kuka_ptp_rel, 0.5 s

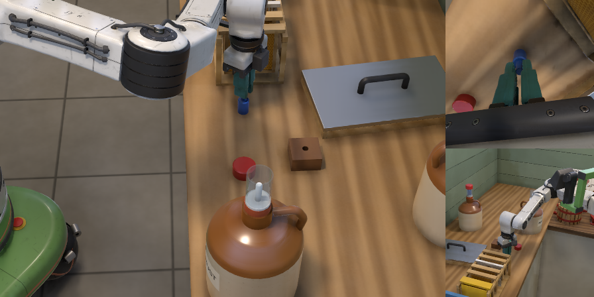R joints 0 91 -108 113 84 -73 113, 671 362 65, 0 0 -100, 0 100 0, 11. Torso joints 431. Camera 1237 -639 1115, -36 58 -73, 84 54 1

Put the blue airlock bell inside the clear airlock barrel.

PTP_REL {A1 0.91, A2 3.43, A3 3.12, A4 1.45, A5 4.15, A6 -1.57, A7 -0.50}
GRIP(0.0)
SET_torso({t1 -3.8})
